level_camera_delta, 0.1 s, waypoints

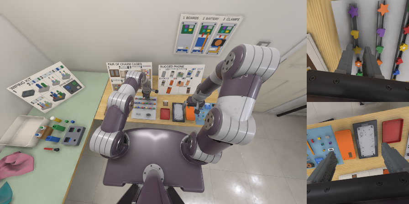R 264 659 312, 0 100 0, -100 0 6, 94. L -57 865 522, 0 100 0, -33 0 -94, 24. Base. Camera 1709, 0 88 48, 100 0 0

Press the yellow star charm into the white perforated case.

R499500500500500500500 L500500500500500500500 B500501500
